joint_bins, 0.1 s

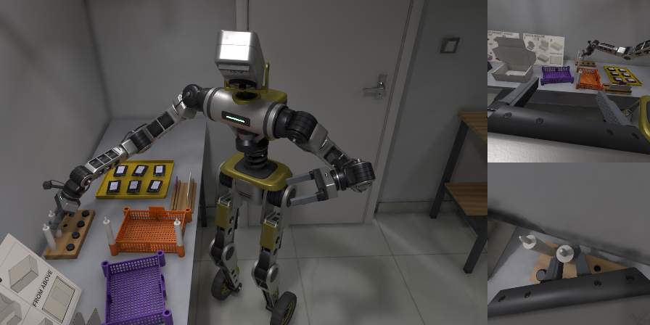R joints 36 40 -25 68 -155 58 34, 611 -465 92, 58 -28 -76, -43 -90 0, 21. L joints -30 36 64 132 -55 83 -53, 275 310 345, 56 -79 -27, -83 -54 -14, 110. Torso joints 472. Base. Camera 1125 687 1070, -70 -45 -56, -54 84 -1

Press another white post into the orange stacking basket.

119 139 132 148 139 133 124 0 128 128 128 128 128 128 128 255 128 128 128 128
